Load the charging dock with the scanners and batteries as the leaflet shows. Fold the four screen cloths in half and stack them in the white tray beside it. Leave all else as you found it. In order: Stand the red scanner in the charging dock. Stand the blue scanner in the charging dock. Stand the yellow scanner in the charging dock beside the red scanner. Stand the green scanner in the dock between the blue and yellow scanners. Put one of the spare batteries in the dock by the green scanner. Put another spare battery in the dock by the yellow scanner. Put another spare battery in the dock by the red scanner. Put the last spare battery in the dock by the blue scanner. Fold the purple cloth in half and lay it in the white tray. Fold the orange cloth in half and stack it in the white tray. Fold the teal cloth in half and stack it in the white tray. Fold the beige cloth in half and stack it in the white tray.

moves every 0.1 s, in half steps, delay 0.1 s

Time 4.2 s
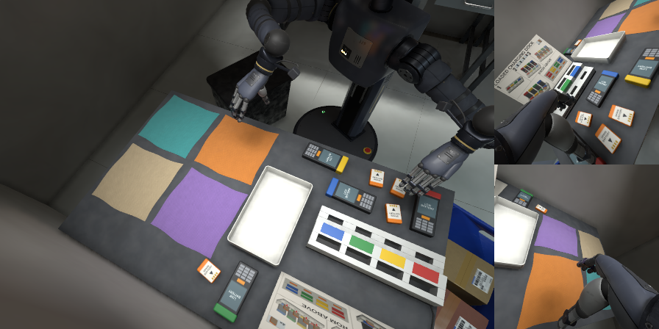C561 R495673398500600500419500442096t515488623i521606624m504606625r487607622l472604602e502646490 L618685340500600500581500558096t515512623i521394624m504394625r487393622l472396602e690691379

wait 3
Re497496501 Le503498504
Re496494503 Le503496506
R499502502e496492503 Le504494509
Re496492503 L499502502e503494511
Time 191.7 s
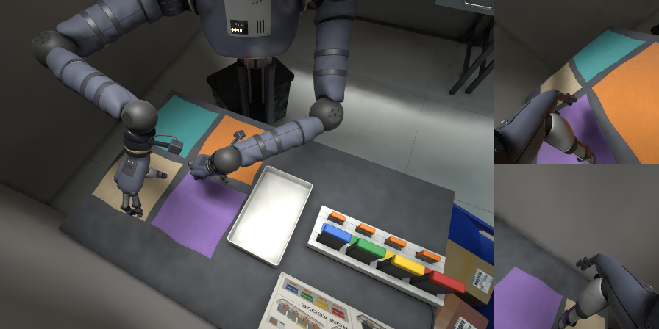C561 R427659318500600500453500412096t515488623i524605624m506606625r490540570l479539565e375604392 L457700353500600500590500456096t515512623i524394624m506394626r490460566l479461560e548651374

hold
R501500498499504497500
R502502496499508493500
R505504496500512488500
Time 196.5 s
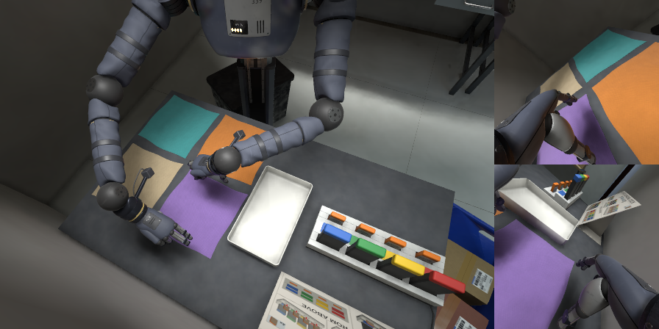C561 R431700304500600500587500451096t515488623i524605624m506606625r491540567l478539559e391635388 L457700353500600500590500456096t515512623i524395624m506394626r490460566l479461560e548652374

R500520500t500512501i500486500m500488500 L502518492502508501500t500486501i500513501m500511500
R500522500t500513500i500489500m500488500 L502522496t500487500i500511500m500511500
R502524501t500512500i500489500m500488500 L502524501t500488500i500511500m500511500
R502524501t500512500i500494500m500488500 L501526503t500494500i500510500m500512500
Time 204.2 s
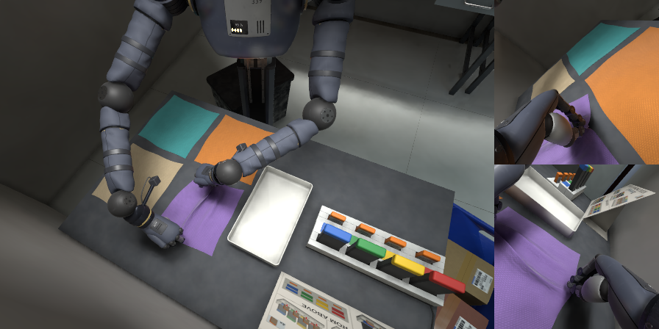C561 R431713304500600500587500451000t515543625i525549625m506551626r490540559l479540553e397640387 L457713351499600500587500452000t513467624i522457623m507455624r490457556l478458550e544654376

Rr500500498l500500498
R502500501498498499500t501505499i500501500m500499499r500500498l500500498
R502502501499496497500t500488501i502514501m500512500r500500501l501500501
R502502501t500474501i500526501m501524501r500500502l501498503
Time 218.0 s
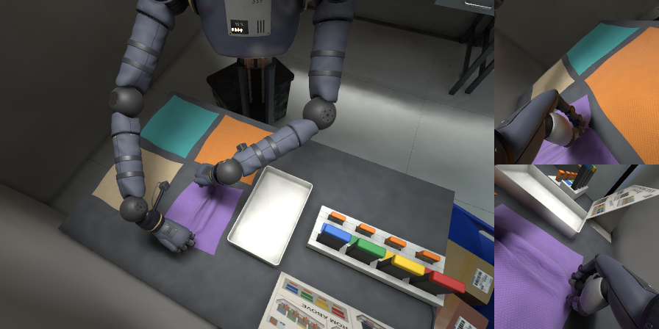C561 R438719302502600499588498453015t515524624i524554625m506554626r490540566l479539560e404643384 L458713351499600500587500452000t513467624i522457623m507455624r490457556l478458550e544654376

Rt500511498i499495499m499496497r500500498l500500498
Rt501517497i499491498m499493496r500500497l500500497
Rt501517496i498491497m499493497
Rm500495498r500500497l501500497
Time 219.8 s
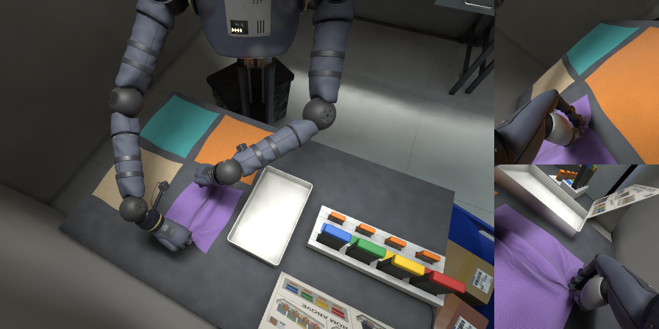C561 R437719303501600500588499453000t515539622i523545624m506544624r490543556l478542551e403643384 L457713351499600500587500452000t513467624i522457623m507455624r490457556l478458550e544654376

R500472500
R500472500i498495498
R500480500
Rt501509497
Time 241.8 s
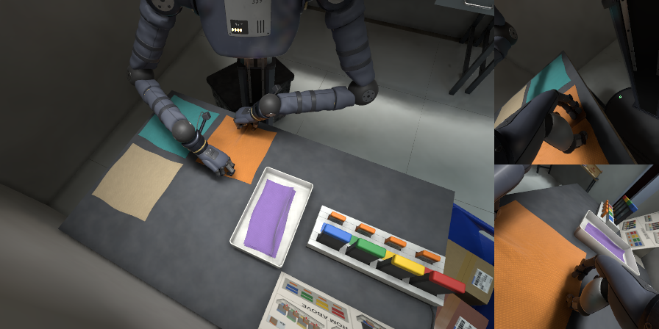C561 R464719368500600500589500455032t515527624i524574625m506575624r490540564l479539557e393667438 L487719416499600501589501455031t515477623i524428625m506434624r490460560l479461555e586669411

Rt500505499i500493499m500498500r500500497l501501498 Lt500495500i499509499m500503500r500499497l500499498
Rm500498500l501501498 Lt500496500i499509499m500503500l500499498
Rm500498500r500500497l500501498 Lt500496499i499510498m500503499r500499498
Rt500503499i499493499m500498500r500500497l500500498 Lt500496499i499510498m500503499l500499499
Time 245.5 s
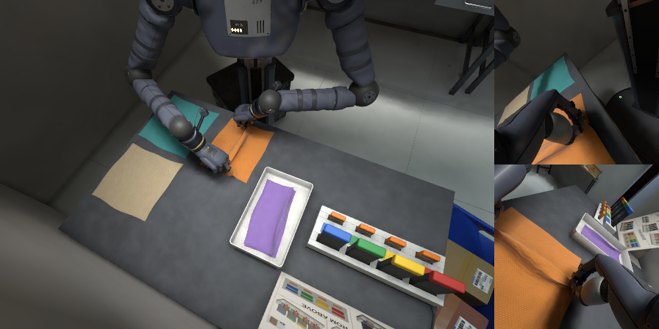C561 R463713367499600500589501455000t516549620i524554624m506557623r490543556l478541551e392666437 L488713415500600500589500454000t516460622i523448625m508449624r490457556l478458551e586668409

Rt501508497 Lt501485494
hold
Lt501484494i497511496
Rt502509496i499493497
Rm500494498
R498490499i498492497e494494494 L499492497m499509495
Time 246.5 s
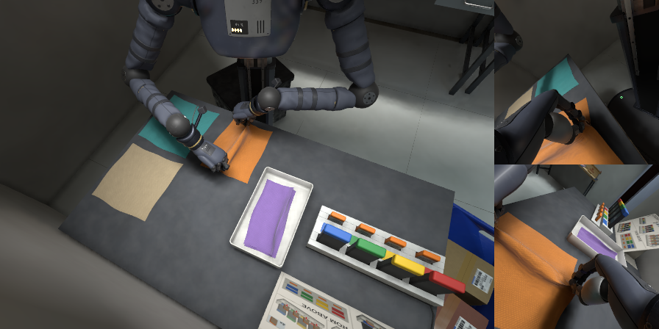C561 R463708366499600500589501455000t516549621i523554625m506557624r490543556l478541551e390664435 L487708413500600500589500454000t516461623i524449626m508450625r490457556l478458551e585668406

R492450473497498501500 L493450471i496511496
R494454465496500503500 L497452464m498510495
R500456459495500502500 L499456461
R503464454495500502500 L500464454
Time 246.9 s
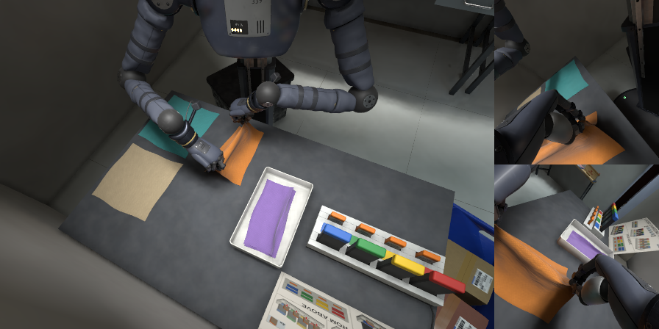C561 R461697360499600498589500455000t515549621i523554625m506557624r490543556l478541551e389662428 L486697407500600500589500455000t516461623i524449626m504451624r490457556l478458551e582666400

R503472449496500503500 L501472448
R502482446496500503500 L501480444
R501488444494500503500 L500488441
R502492442494500503500 L500494441
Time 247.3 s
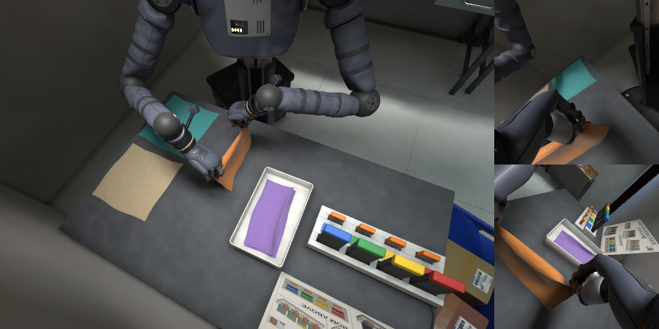C561 R461691349497600495590500455000t515549621i523554625m506557624r490543556l478541551e392662419 L486691396500600500589500455000t516461623i524449626m505451625r490457556l478458551e581662393

R500494441494500503500 L500496441
R502496442495500502500 L500496441
R502498442495500502500t502509496 L501496439
R502498442494500503500t500494504i501497501m500498502r500497510l500498508 L503498440
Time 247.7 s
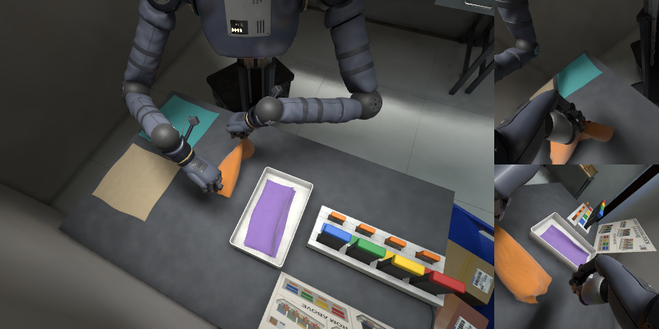C561 R461689336495599491590500455000t515550620i523554625m506555624r490543556l478541551e397661411 L486689384500600500589500455000t516461623i524449626m505451625r490457556l478458551e580659388

R502498442494500503500 L503498440
R503498449495500502500i500496500m500497501 L503498449
R502500462496500500500t500498501m500498499 L500498462
R500500479t500502499i499496498m500498498r500500498l501500499 L500500479
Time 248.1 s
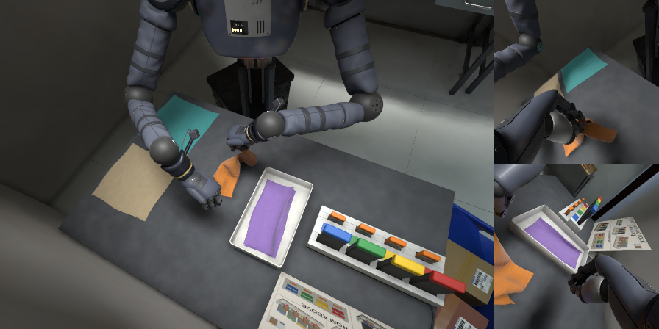C561 R462689324493599488590501456000t515545624i524553626m506554626r490540565l478539559e401660403 L486689371500600500589500455000t516461623i524449626m505451625r490457556l478458551e578656384

R501500494497500501500r500500497l501500498
R500498500i499496499m500498499r500500497l501500497
Rr500501498
R500500500r500501498l500501498
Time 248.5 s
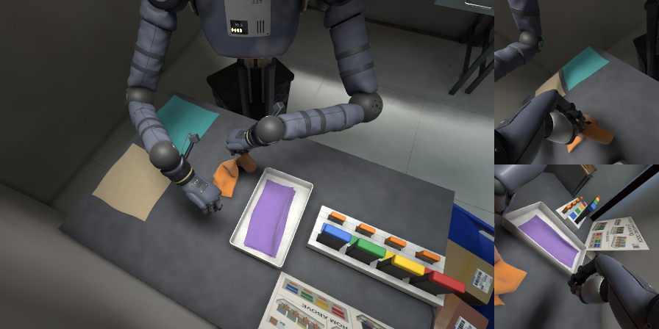C561 R462689321493599486590500456000t515546623i524552626m506554625r490540563l479539557e402659402 L486689369500600500589500455000t516461623i524449626m505451625r490457556l478458551e578655383

Rr500501498
hold
hold
hold
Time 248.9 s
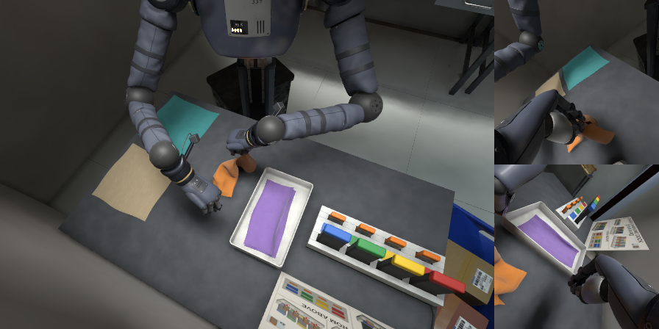C561 R462689321493599486590500456000t515545623i524552626m506554625r490541561l479540555e402659402 L486689369500600500589500455000t516461623i524449626m505451625r490457556l478458551e578655383

hold
hold
hold
hold
hold
hold
Rt500501499i499497499
hold
Ri499498499
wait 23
L494484499
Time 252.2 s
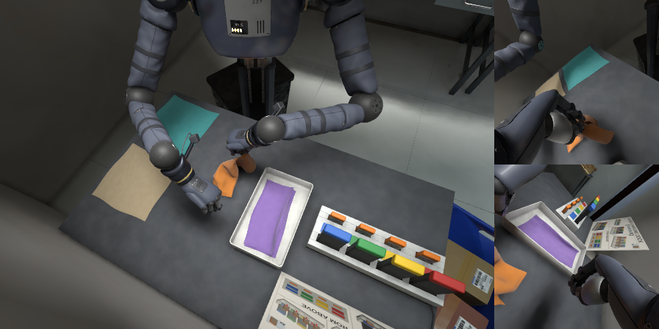C561 R462689321493599486590500456000t515545623i524552626m506553625r490541561l479540555e402659402 L486689369500600500589500455000t516461623i524449626m505451625r490457556l478458551e578655383

L489468496
L482454495
L480448496
L480444496
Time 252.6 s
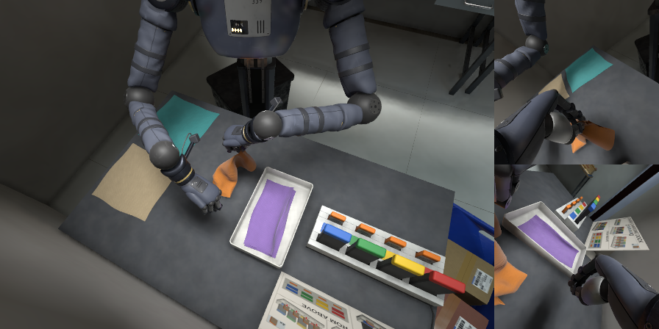C561 R462689321493599486590500456000t515545623i524552626m506553625r490541561l479540555e402659402 L484683368500600500589500455000t516461623i524449626m505451625r490457556l478458551e576654380

Ri500498499 L481444494
L479444493
L477444492
L479444493
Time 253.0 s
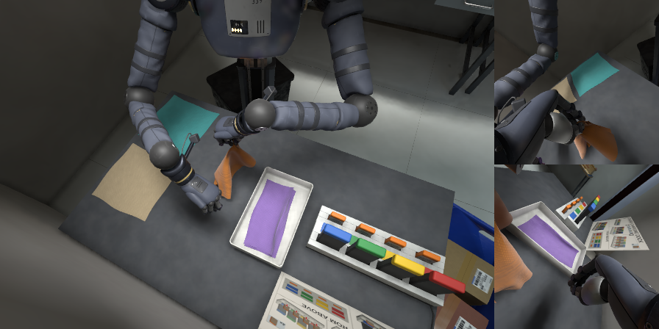C561 R462689321493599486590500456000t515545623i524552625m506553625r490541561l479540555e402659402 L479670366500600500589500455000t516461623i524449626m505451625r490457556l478458551e570649374

L479444493
L480446491
L478446490
L478444490
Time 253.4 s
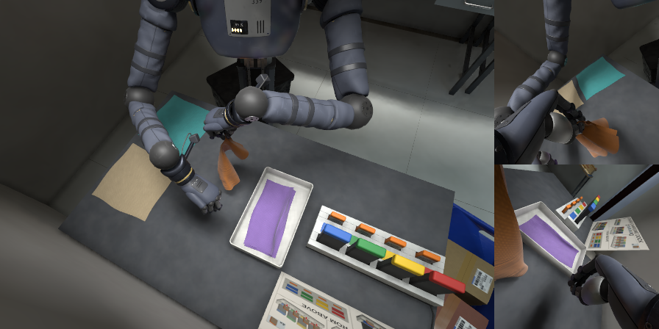C561 R462689321493599486590500456000t515545623i525552625m506553625r490541561l479540555e402659402 L474658365500600500589500455000t516461623i524449626m505451625r490457556l478458551e564644369

L478446490
L483458493
L489472494
L495484497
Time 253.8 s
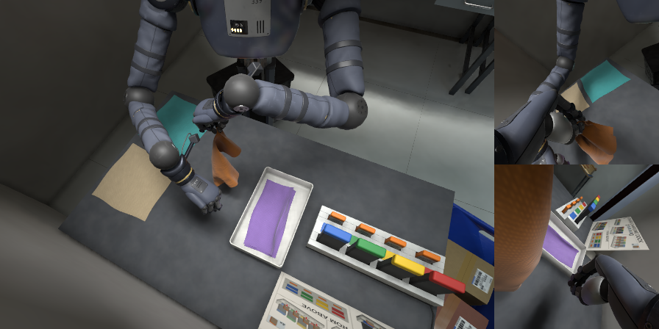C561 R462689321493599486590500456000t515545623i525552625m506553625r490541561l479540555e402659402 L470648363501600500589500455000t516461623i524449626m505451625r490457556l478458551e558638364

hold
Ri499497499
hold
hold
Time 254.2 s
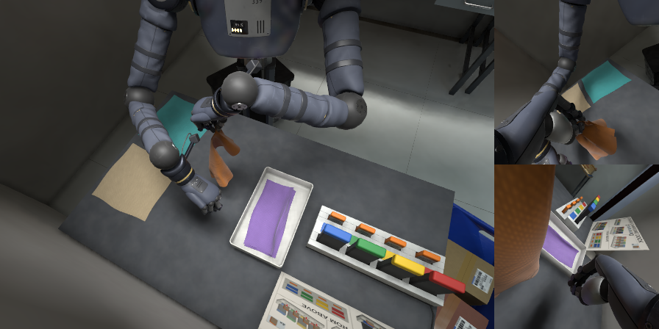C561 R462689321493599486590500456000t515545623i524551625m506553625r490541561l479540555e402659402 L470647362500600500589500455000t516461623i524449626m505451625r490457556l478458551e557636364

hold
hold
L501500498
hold
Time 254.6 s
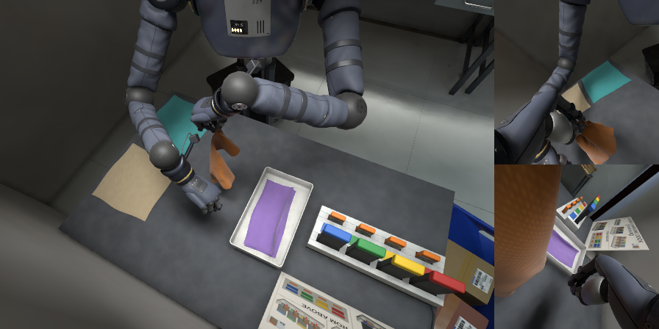C561 R462689321493599486590500456000t515545623i524551625m506553625r490541561l479540555e402659402 L470647362500600500589500455000t516461623i524449626m505451625r490457556l478458551e557636364

hold
hold
hold
hold
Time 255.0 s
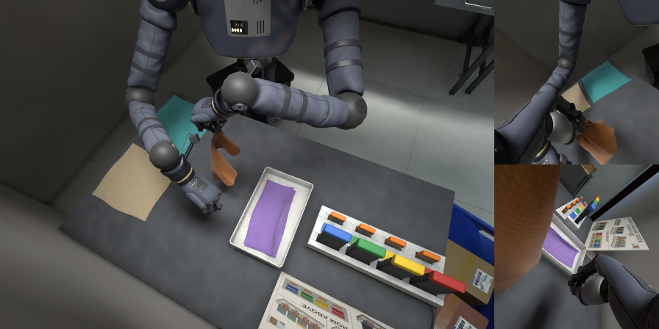C561 R462689321493599486590500456000t515545623i524551625m506553625r490541561l479540555e402659402 L470647362500600500589500455000t516461623i524449626m505451625r490457556l478458551e557636364

hold
hold
hold
hold
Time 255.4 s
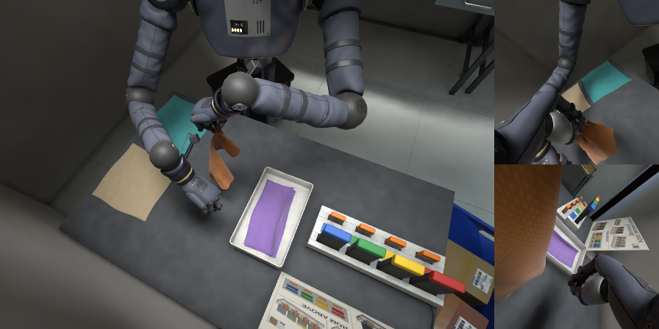C561 R462689321493599486590500456000t515545623i524551625m506553625r490541561l479540555e402659402 L470647362500600500589500455000t516461623i524449626m505451625r490457556l478458551e557636364

hold
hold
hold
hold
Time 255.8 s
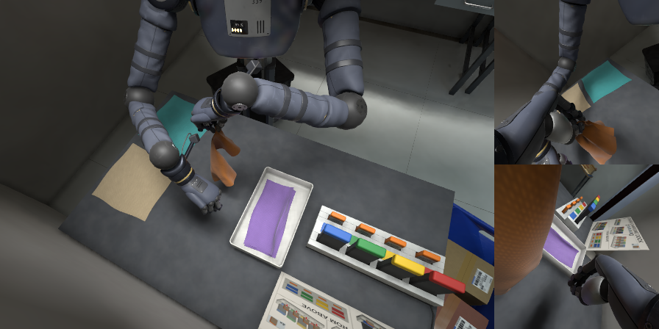C561 R462689321493599486590500456000t515545623i524551625m506553625r490541561l479540555e402659402 L470647362500600500589500455000t516461623i524449626m505451625r490457556l478458551e557636364

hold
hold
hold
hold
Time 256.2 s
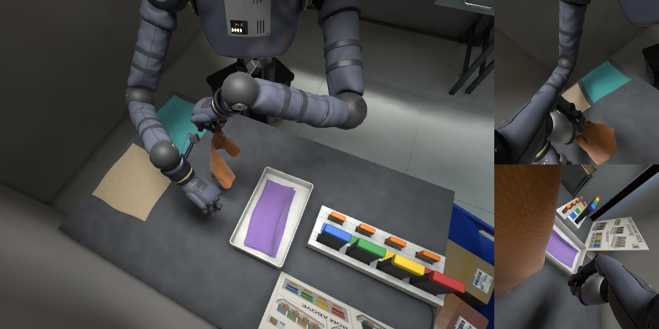C561 R462689321493599486590500456000t515545623i524551625m506553625r490541561l479540555e402659402 L470647362500600500589500455000t516461623i524449626m505451625r490457556l478458551e557636364

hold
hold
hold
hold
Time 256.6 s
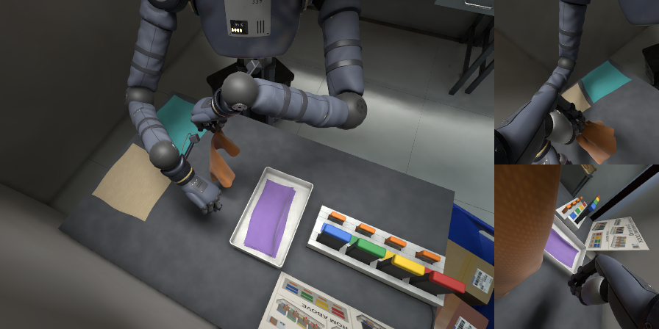C561 R462689321493599486590500456000t515545623i524551625m506553625r490541561l479540555e402659402 L470647362500600500589500455000t516461623i524449626m505451625r490457556l478458551e557636364

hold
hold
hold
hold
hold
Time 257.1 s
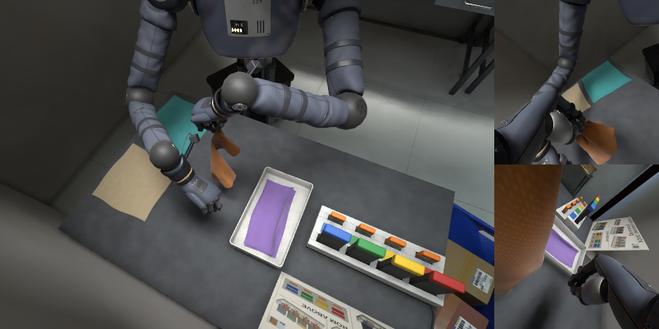C561 R462689321493599486590500456000t515545623i524551625m506553625r490541561l479540555e402659402 L470647362500600500589500455000t516461623i524449626m505451625r490457556l478458551e557636364

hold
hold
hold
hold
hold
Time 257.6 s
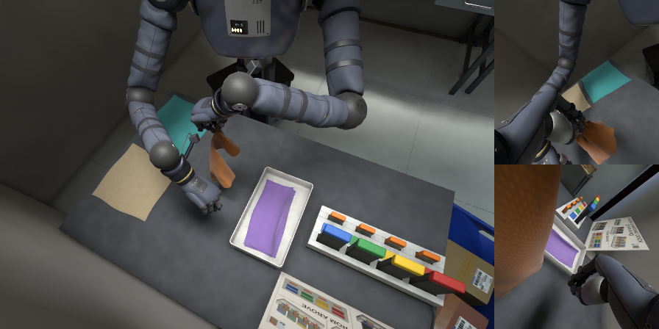C561 R462689321493599486590500456000t515545623i524551625m506553625r490541561l479540555e402659402 L470647362500600500589500455000t516461623i524449626m505451625r490457556l478458551e557636364

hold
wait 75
R479498500500500496500t500499501i499500500m500500499
R457498499500498491500t500488502i500510502m500510501r500500502l500500501
R437498502499498486500t500477502i501520501m500519501r500500503l500498503
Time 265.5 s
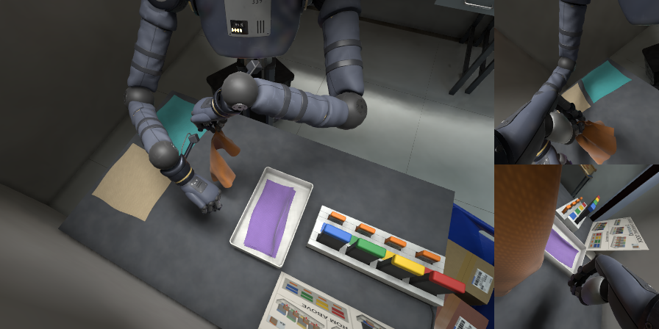C561 R461689321494599486590499456000t515545623i524552625m506553625r490541561l479540555e401659402 L470647362500600500589500455000t516461623i524449626m505451625r490457556l478458551e557636364

R428498506497500485500t500473501i500525500m500522501r500501503l500499504
R424494513498500483500t500479500m500517500r500500502l501499503
R426492523499498481500i499511498m500509499r500500502
R429488530495500479500i499504499l500500501 L502500501
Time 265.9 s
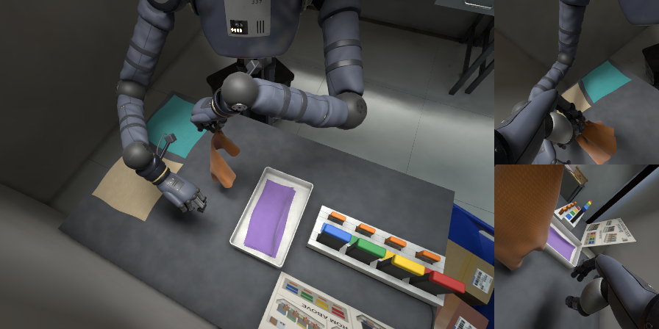C561 R447688323505599484589489456042t515519625i524575626m506576626r490541564l479539559e393658410 L470647362500600500589500455000t516461623i524449626m505451625r490457556l478458551e557636364

R432486533495500477500r500499501
R435482535496500477500r500499501
R437478536496500477500
R441474541496500477500
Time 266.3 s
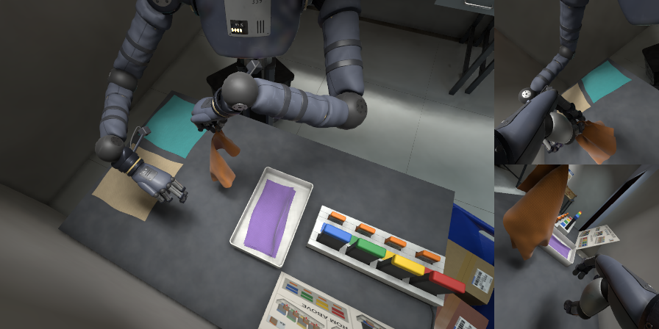C561 R433685329521596481586473457050t515514625i523579625m506579625r490540566l478539560e384656422 L470647362500600500589500455000t516461623i524449626m505451625r490457556l478458551e557636364

R445472543496500477500
R448468545495502479500
R453468545497502480500e488498551
R465476540497500485500
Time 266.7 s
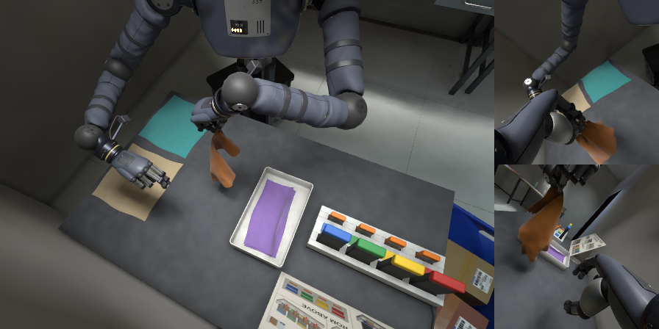C561 R421678338536590477580457458051t515514625i523579625m506579625r490540566l478539560e379654434 L470647362500600500589500455000t516461623i524449626m505451625r490457556l478458551e557636364

R478484527499498490500
R491492513500500496500
R498498504501500498500
hold
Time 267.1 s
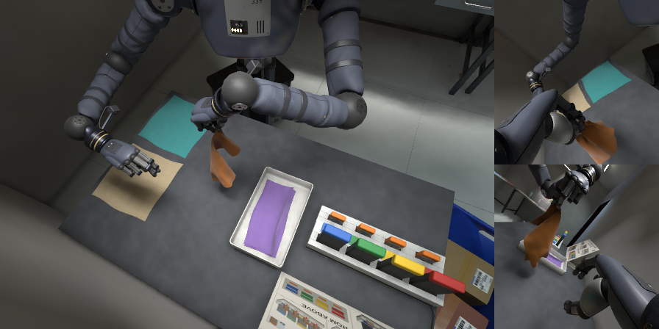C561 R416674344543587476576450459051t515514625i523579625m506579625r490540566l478539560e378654441 L470647362500600500589500455000t516461623i524449626m505451625r490457556l478458551e557637364

R500500500
hold
hold
hold
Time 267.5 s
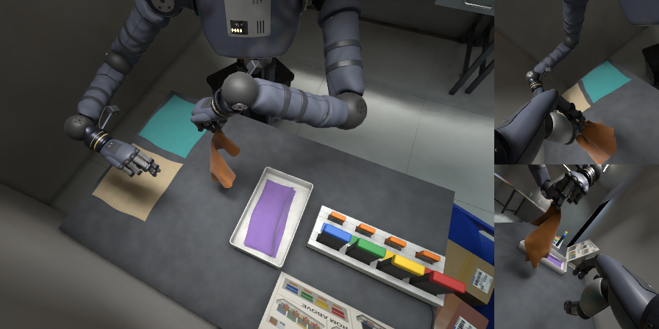C561 R416674344544587476576450459051t515514625i523579625m506579625r490540566l478539560e378654441 L470647362500600500589500455000t516461623i524449626m505451625r490457556l478458551e557637364

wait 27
R500498504504504493500 L502500496502492501500
R499498511509508487500 L504498493504484502500
R499498518512512482500 L507498492505478503500
R501496519514514478500 L507498490507474504500
R503498520515516476500 L507498490510474503500
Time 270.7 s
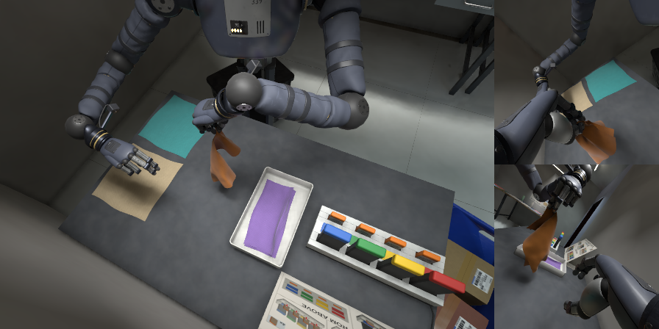C561 R416674346550584478570447452051t515514625i523579625m506579625r490540566l478539560e378655443 L471647361499600503593502464000t516461623i524449626m505451625r490457556l478458551e559638364

R503496520515516476500 L507498490508472502500
R503498520515514476500 L508498489507472504500
R503498520515514476500 L508498489507472504500
R505498521517514477500 L507500488508472502500
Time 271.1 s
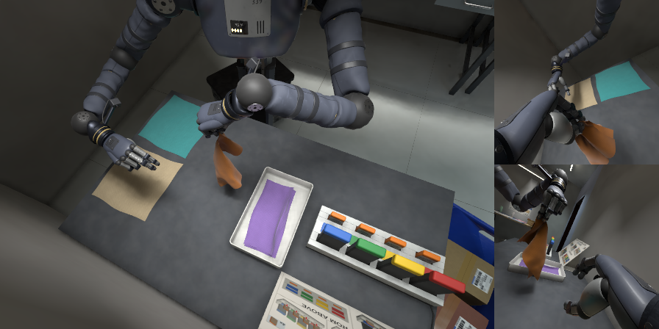C561 R417673351561577481554442439051t515514625i523579625m506579625r490540566l478539560e380656450 L472646359496600508599506484000t516461623i524449626m505451625r490457556l478458551e563640366

R506498519517514477500 L506498489508474502500
R506498519514514478500 L507498490508474502500
R507498520514516478500 L507498490507472504500
R507498520515516476500e522510535 L507500490507472504500
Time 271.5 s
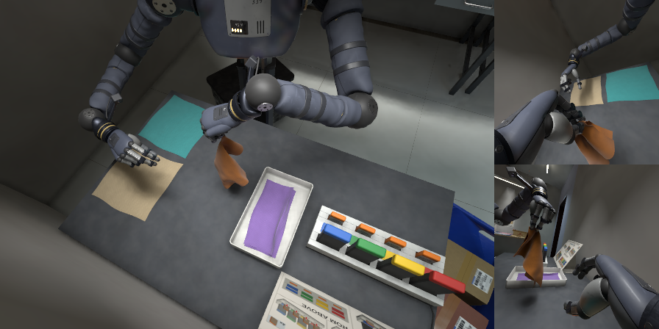C561 R418672355572568482536442427051t515514625i523579625m506579625r490540566l478539560e383658457 L473646357492599513600508504000t516461623i524449626m505451625r490457556l478458551e566641368

R507498520515514476500e523510533 L507498490508472502500
R508496518515514476500 L508498489508472502500
R508498518515516476500 L508500489508472502500
R512498520515516476500 L507500490507474504500
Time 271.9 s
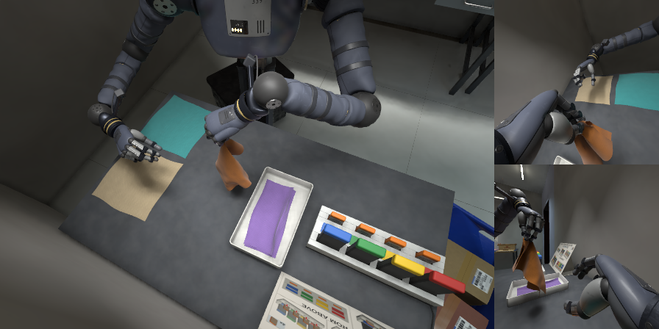C561 R420671359580557481518446418051t515514625i523579625m506579625r490540566l478539560e387659465 L475646355487598517596509526000t515461623i524450626m505451625r490457556l478458551e569643370

R514498521517514477500 L507498490507474504500
R515498518516514479500 L507498490508472502500
R518498517514514478500 L508498489510472503500
R522498514515514476500 L508498489510472503500
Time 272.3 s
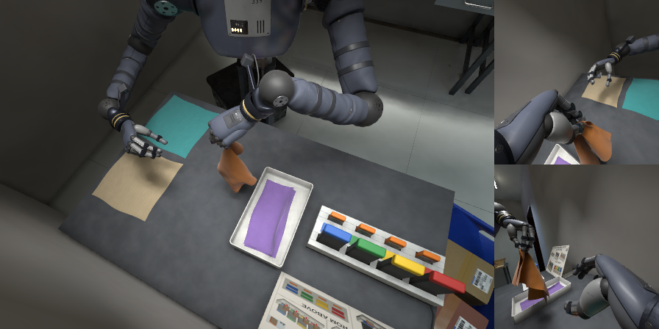C561 R423670363586545477500455411051t515514625i523579625m506579625r490540566l478539560e391659472 L476646353481596519589509545000t515461623i524450626m505451625r490457556l478458551e572645371

R526498514515514476500 L507498490508472502500
R529498514515516476500 L507498490508472502500
R529498514515516476500 L507500490508474502500
R532498513515514476500 L507500490507474504500
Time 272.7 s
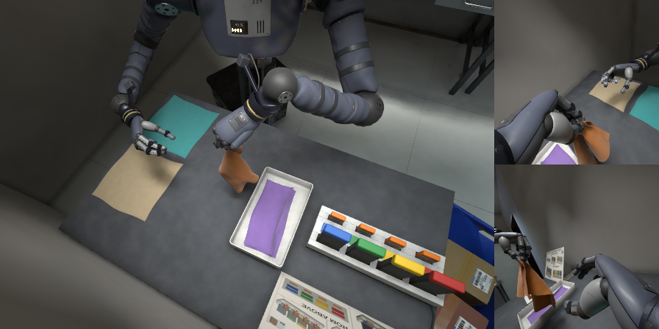C561 R428669366590532472483467407051t515514625i523579625m506579625r490540566l478539560e395659480 L477645350475594521577507563000t515461623i524450626m505451625r490457556l478458551e573646373

R535498510515514476500e502484526 L507498490507472504500
R538498509514516478500e491476525 L507498490508472502500
R538498509516516479500e489476521 L507498490508472502500
R538498509515514476500e493482517 L507500490508472502500
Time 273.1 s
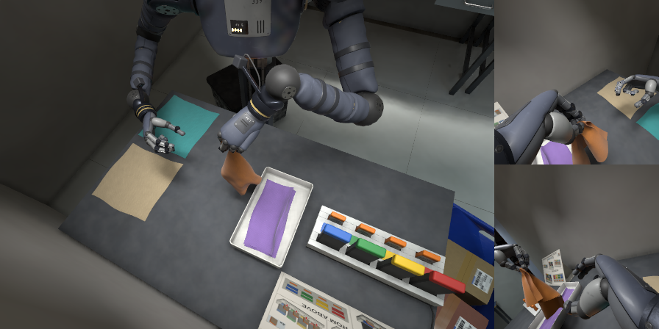C561 R436669368591520464468481407051t515514625i523579625m506579625r490540566l478539560e396655486 L479645348468593521563504577000t515461623i524450626m505451625r490457556l478458551e573648374

R538498509515514476500e495486513 L507498490508474502500
R532498508512512482500e497490510 L507498492506480501500
R522498505508508489500 L505500496504486502500
R512498502 L501500498502492501500
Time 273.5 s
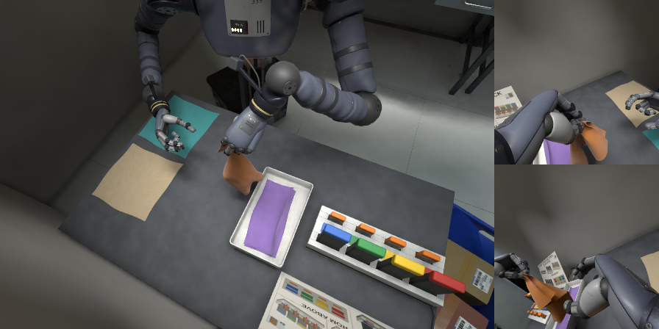C561 R443668369590511457457496410051t515514625i523579625m506579625r490540566l478539560e395652489 L480644346463591519549501587000t515461623i524450626m505451625r490457556l478458551e573649375

R504500502501500498500 L500500500
R500500500
hold
hold
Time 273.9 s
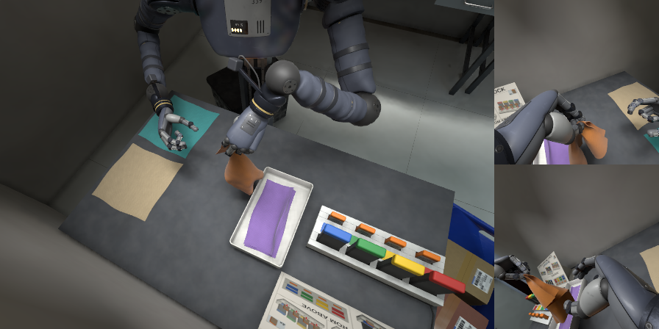C561 R445668369589509455455500411051t515514625i523579625m506579625r490540566l478539560e395652489 L480645346462591519545500590000t515461623i524450626m505451625r490457556l478458551e573649375

hold
hold
hold
hold
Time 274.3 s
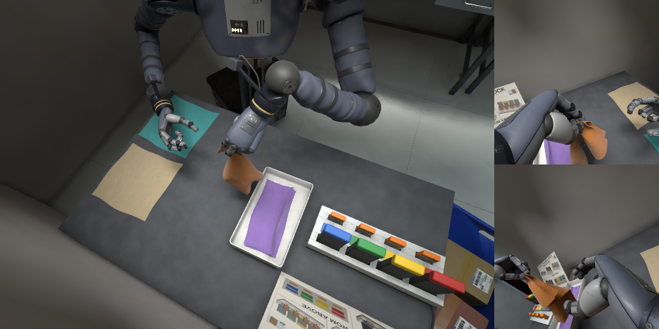C561 R445668369589509456455500411051t515514625i523579625m506579625r490540566l478539560e395652489 L480645346462591519545500589000t515461623i524450626m505451625r490457556l478458551e573649375

hold
hold
hold
hold
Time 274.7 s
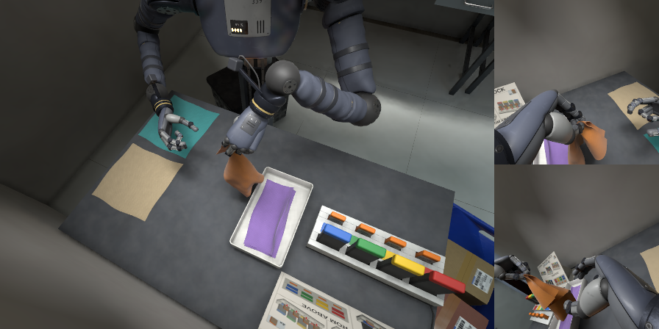C561 R445668369589509456455500410051t515514625i523579625m506579625r490540566l478539560e395652489 L480645346462591519545500589000t515461623i524450626m505451625r490457556l478458551e573649375

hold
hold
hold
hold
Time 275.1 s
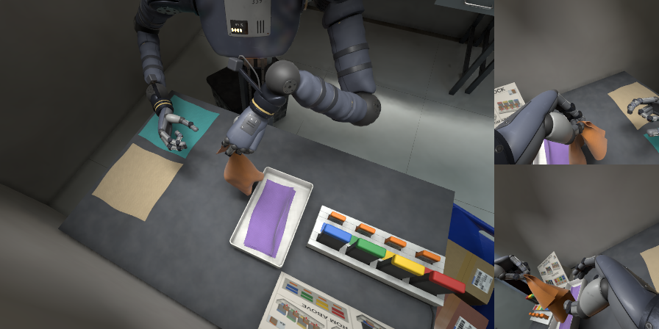C561 R445668369589509456455500410051t515514625i523579625m506579625r490540566l478539560e395652489 L480645346462591519545500589000t515461623i524450626m505451625r490457556l478458551e573649375

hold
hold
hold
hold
